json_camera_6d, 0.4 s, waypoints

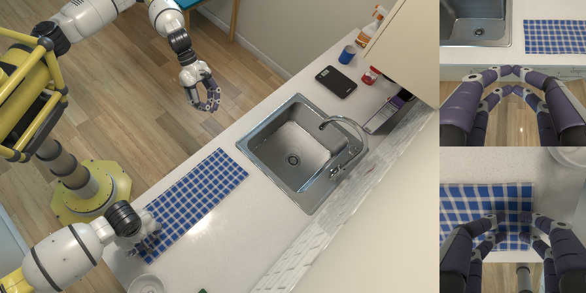R -326 378 1161, -7 46 88, -72 59 -36, 34, tips 30 -31 234, 29 29 233, -29 29 233, -29 -31 234. L -53 -195 1374, 36 78 51, -73 58 -37, 0, tips 30 9 234, 29 -13 234, -29 -11 234, -29 12 234. Camera 2160, 8 -47 -88
{"right": {"position": [-0.326, 0.378, 1.161], "rotation": [0.685, 0.666, -0.294, -0.725, 0.586, -0.363], "gripper": 0.034, "thumb": [0.030, -0.031, 0.234], "index": [0.029, 0.029, 0.233], "middle": [-0.029, 0.029, 0.233], "ring": [-0.029, -0.031, 0.234]}, "left": {"position": [-0.053, -0.195, 1.374], "rotation": [0.588, 0.239, -0.773, -0.726, 0.578, -0.374], "gripper": 0.000, "thumb": [0.030, 0.009, 0.234], "index": [0.029, -0.013, 0.234], "middle": [-0.029, -0.011, 0.234], "ring": [-0.029, 0.012, 0.234]}}

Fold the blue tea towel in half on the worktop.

{"right": {"position": [-0.327, 0.381, 1.164], "rotation": [0.685, 0.667, -0.293, -0.725, 0.585, -0.364], "gripper": 0.000, "thumb": [0.030, -0.005, 0.226], "index": [0.029, -0.004, 0.222], "middle": [-0.029, -0.003, 0.223], "ring": [-0.029, 0.002, 0.223]}, "left": {"position": [-0.053, -0.194, 1.374], "rotation": [0.588, 0.240, -0.773, -0.726, 0.577, -0.373], "gripper": 0.000, "thumb": [0.030, 0.007, 0.233], "index": [0.029, -0.011, 0.233], "middle": [-0.029, -0.008, 0.233], "ring": [-0.029, 0.009, 0.233]}}
